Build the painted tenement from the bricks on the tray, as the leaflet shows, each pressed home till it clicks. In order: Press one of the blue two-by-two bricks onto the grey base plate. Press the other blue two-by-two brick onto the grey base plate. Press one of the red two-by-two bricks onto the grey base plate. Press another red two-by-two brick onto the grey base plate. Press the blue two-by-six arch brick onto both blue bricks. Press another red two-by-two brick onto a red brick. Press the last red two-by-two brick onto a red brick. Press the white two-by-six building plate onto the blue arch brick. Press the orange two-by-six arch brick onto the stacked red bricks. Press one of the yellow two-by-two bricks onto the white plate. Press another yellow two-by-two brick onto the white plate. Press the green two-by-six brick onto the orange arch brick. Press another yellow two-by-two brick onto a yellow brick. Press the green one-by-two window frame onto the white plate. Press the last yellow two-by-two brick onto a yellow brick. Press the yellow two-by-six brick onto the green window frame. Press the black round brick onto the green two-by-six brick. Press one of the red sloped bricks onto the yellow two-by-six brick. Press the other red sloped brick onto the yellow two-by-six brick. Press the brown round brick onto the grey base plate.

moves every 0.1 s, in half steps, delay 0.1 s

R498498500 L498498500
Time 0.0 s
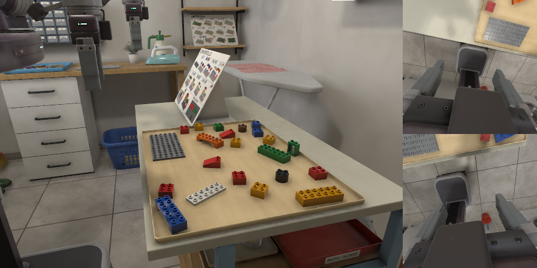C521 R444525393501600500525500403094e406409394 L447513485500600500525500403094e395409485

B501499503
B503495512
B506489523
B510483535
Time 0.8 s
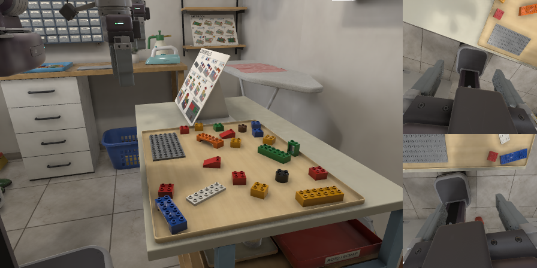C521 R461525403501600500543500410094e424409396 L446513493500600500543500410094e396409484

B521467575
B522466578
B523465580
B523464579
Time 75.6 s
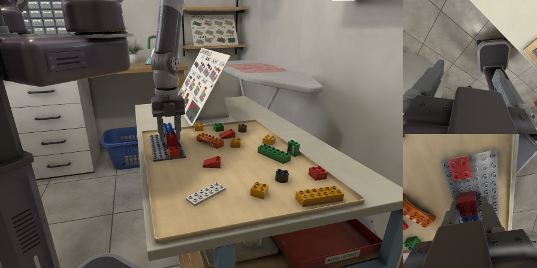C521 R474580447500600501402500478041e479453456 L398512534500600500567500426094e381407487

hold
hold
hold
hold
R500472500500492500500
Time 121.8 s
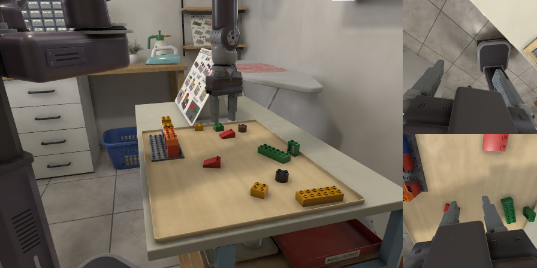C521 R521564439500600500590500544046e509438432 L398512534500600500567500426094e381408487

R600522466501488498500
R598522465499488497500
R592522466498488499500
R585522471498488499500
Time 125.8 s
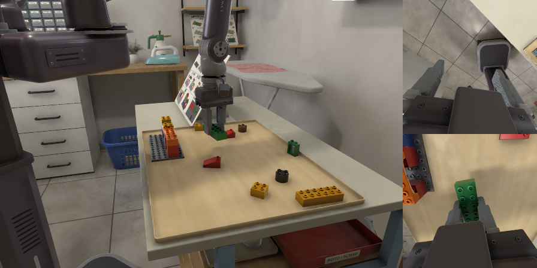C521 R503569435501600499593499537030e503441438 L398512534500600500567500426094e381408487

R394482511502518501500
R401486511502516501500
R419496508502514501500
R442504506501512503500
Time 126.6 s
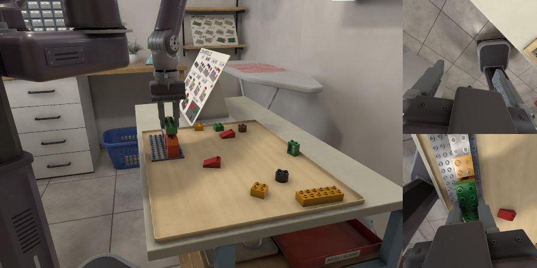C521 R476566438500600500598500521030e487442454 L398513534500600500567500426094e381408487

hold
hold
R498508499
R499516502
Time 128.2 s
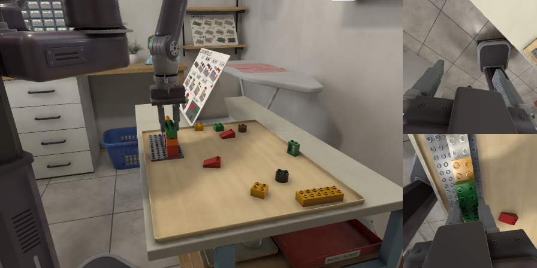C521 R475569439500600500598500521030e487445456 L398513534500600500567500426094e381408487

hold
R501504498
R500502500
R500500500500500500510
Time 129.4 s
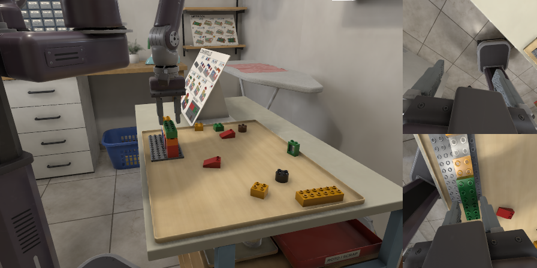C521 R476563439500600500598500521038e486438453 L398513534500600500567500426094e381408487

R498500499
hold
hold
hold
R500504500
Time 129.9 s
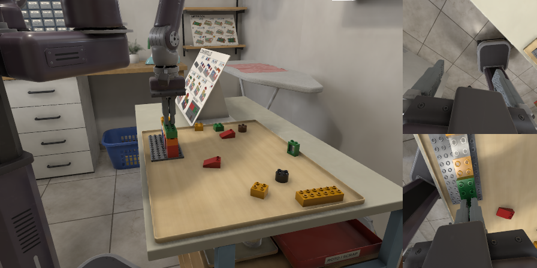C521 R476563439500600500598500521007e486439453 L398513534500600500567500426094e381408487

R500508500
R499510497
R499512497
R499516497
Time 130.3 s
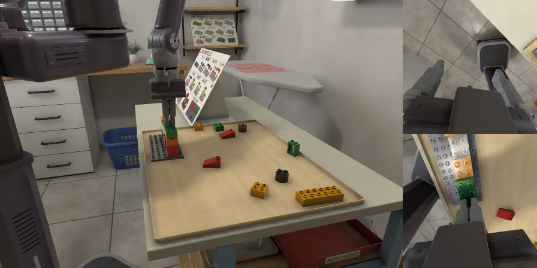C521 R476565439500600500598500521007e486440454 L398513534500600500567500426094e381408487

R499522497
R499524497
R499526497
R499524497
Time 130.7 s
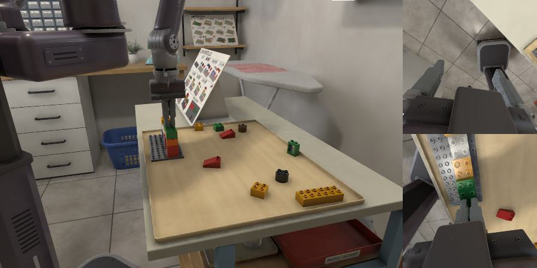C521 R476565439501600500598499521007e487441454 L398513534500600500567500426094e381408487

R503500499500500500500 L501498498
hold
hold
hold
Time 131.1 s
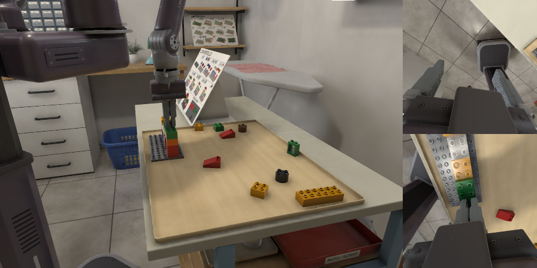C521 R476565439501600500598499521007e486441454 L398513534500600500567500426094e381408487

hold
R511484483500504500500
R526470467500510500500
R549480446500518500500
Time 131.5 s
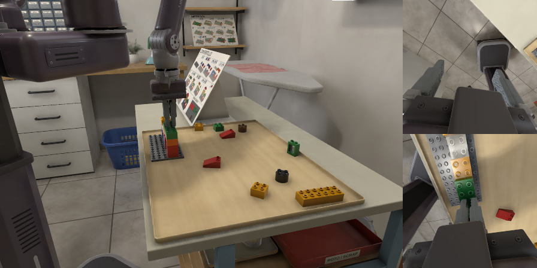C521 R477564438501600500598499520007e488440452 L398513534500600500567500426094e381408487

R566500428500524500539
R577514419500528500500
R578520417498528499500
R576522418498528499500
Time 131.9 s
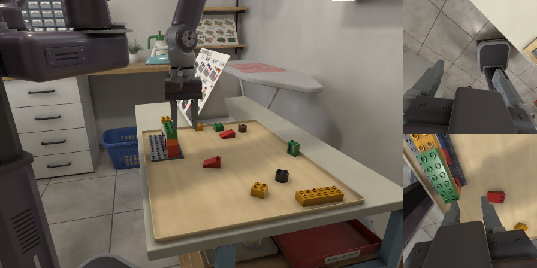C521 R492564422500600501600500502046e508439426 L398513534500600500567500426094e381408487

R576524418498528499500
R576524418498528499500
R578522417498528499500
R577522419498528499500
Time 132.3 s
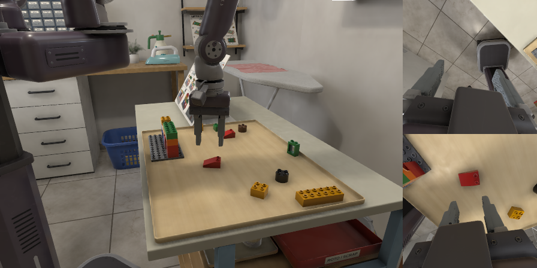C521 R506568407500600501599500484046e515442407 L398513534500600500567500426094e381408487

R577522419498528499500
R573524421498528499500
R570526426498528499500
R555526443499526497500
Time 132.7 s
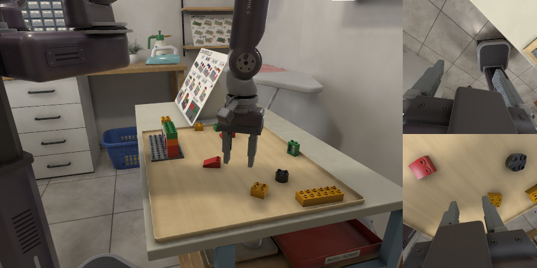C521 R524574388499600500592501462046e519448387 L398513534500600500567500426094e381408487

R536522461499524497500
R518512478499516497500
R505504492
hold
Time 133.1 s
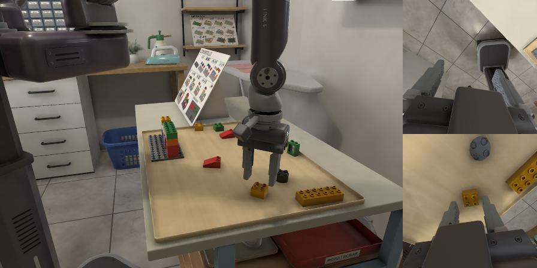C521 R531578380500600500586500449046e520452383 L399512534500600500567500426094e381408487

hold
R499516502500502500500
R501534503
R499536502
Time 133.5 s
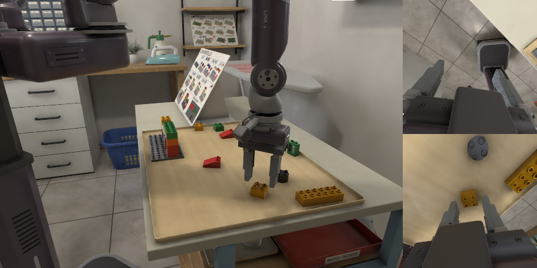C521 R531580380500600500586500449046e520454383 L398513534500600500567500426094e381408487

R499526502
R497512501
hold
hold
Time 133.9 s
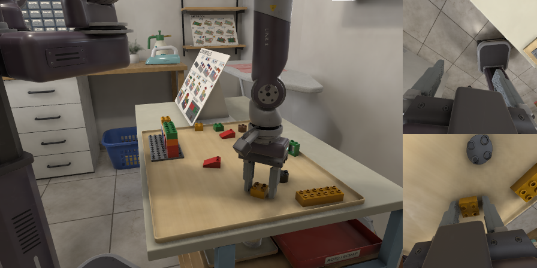C521 R532586381500600500586500449046e521459383 L399513534500600500567500426094e381408487

R498498499500500500473
hold
hold
R497498501
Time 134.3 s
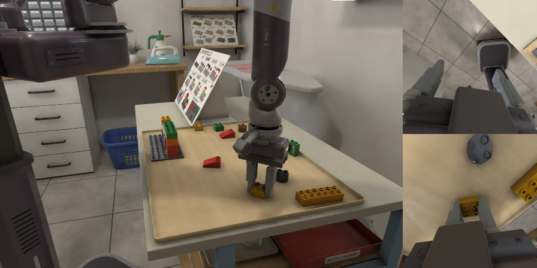C521 R532586381500600500586500449030e521460383 L398513534500600500567500426094e381408487

R496494502
R492474509500498500500
R483454523500494500500e501454517 Le500502500
R463448548500488500500e504448538 Le500502500
R446454570500484500500e500454559 Le500502500
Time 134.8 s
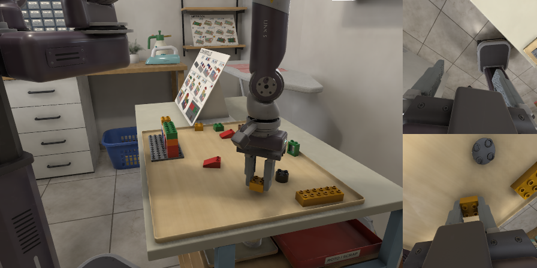C521 R530581383500600500587500450030e521454385 L399512534500600500567500426094e381408487

R438464584500480500500
R435472589502478501500
R433476590502480501500
R432476589502480501500
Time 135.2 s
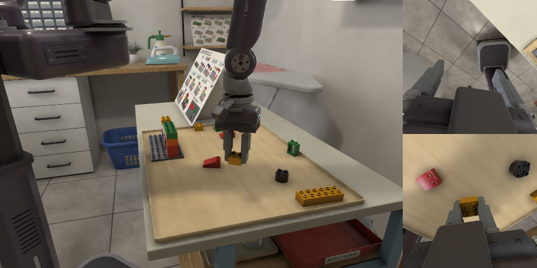C521 R517573402500600499593499464030e519445405 L398513534500600500567500426094e381408487

R432476589502480501500
R432476589502478501500
R435478589502478501500
R435478589502480501500
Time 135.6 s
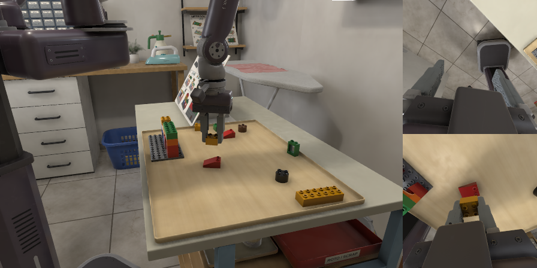C521 R503568421501600499598499479030e511441429 L398513534500600500567500426094e381408487

R433478590502480501500
R433476590502480501500
R435476589502480501500
R435478589502478501500
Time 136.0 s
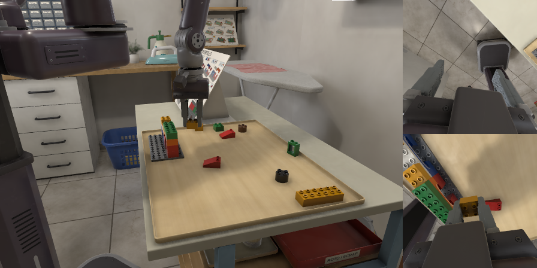C521 R490563441501600499600499493030e493436450 L398513534500600500567500426094e381408487

R433480590502478501500
R435484592501480503500
R438496586501480503500
R445510579502480501500
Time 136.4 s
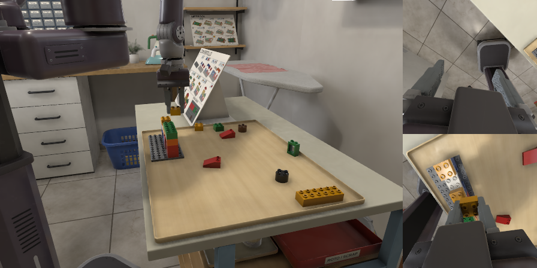C521 R476560460501600499600499508030e473433461 L398513534500600500567500426094e381408487

R463528555502482501500
R481538530502484501500
R494526510502490501500
R499508502
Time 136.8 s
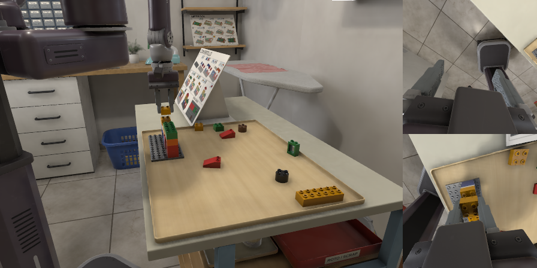C521 R469566470500600499598500520030e467439467 L398513534500600500567500426094e381408486

hold
hold
hold
hold
